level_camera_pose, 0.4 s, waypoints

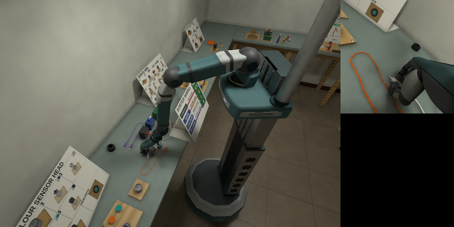R -146 1039 682, 8 98 -18, -99 10 12, 0, tips 18 34 106, 19 53 108, 6 44 64. Base. Camera 1043, 0 70 72, 100 0 0
R463760420508598482401510512000t500500500i500500500m500500500 B500500500

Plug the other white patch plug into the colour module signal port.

R469745435516596479406522527000t502517489i506478482m500501499
